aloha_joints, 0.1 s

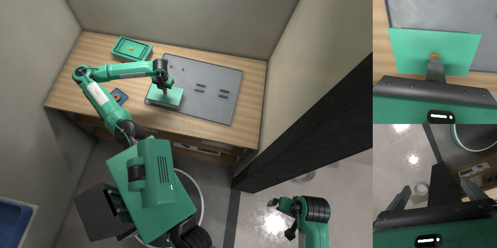R joints 139 67 -115 121 -64 98 -161, 434 -335 1092, 0 0 -100, -53 85 0, 110. L joints 107 102 -106 129 -92 92 65, 349 489 898, 1 -1 -100, 60 -80 1, 0. Torso joints 552. Base. Camera 111 -166 2014, 19 34 -92, 85 -52 -1
[1.872, 1.781, -1.851, 2.258, -1.608, 1.609, 1.128, 0.00, 2.417, 1.162, -2.008, 2.104, -1.119, 1.717, -2.802, 1.00, 0.552, 0.000, 0.000, 0.000]

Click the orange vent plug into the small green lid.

[1.864, 1.779, -1.843, 2.263, -1.610, 1.613, 1.235, 0.00, 2.417, 1.162, -2.008, 2.104, -1.119, 1.716, -2.802, 1.00, 0.552, 0.000, 0.000, 0.000]
